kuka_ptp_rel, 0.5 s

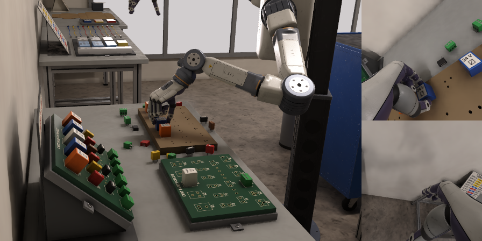R joints 114 27 -97 92 -102 78 -112, 614 -64 327, 0 0 -100, 100 0 0, 96, tips 15 -12 123, 21 106 124, 4 106 125, -13 107 122, -28 104 102. L joints -22 52 23 122 36 -74 38, 422 477 51, 0 0 -100, -91 -42 0, 17, tips 15 -25 124, 15 -70 125, 6 -43 74, -10 -40 66, -21 -39 60. Torso joints 726. Base. Camera 149 1815 554, 14 -93 -35, -99 -17 4

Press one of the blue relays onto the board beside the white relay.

L: PTP_REL {A1 0.09, A2 0.26, A3 0.39, A4 0.27, A5 0.42, A6 -0.50, A7 0.03}
L: GRIP(0.1)
L: SET_thumb({thumb_x 1.6, thumb_y -12.9, thumb_z -3.3})
L: SET_index({index_x 2.2, index_y 11.7, index_z -3.8})
L: SET_middle({middle_x 0.4, middle_y 0.3, middle_z -5.5})
L: SET_ring({ring_x 0.1, ring_y -0.1, ring_z -5.4})
L: SET_little({little_x 1.3, little_y 0.0, little_z -5.4})
